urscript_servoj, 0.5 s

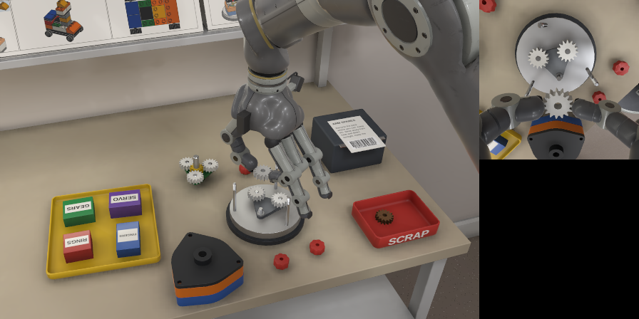R joints -56 33 -42 99 6 68 126, 564 228 926, 0 0 -100, -76 -65 0, 28, tips 0 -27 157, 30 106 171, 0 24 160, -30 106 171. Torso joints 682. Base. Camera -134 397 1514, 78 -14 -61, -18 -98 0
servoj([-0.9711, 0.5679, -0.7251, 1.7211, 0.1094, 1.1924, 2.1926])
rq_move(208)
set_thumb([0.000, -0.027, 0.157])
set_index([0.030, 0.106, 0.171])
set_middle([0.000, 0.024, 0.160])
set_ring([-0.030, 0.106, 0.171])
set_torso([0.682])
set_base([0.000, 0.000, 0.0000])

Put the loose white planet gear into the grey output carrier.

servoj([-0.9813, 0.5778, -0.7320, 1.7229, 0.1116, 1.1973, 2.2305])
rq_move(233)
set_thumb([0.000, -0.025, 0.156])
set_middle([0.000, 0.020, 0.158])
set_ring([-0.030, 0.105, 0.171])
set_base([0.000, 0.000, -0.0001])
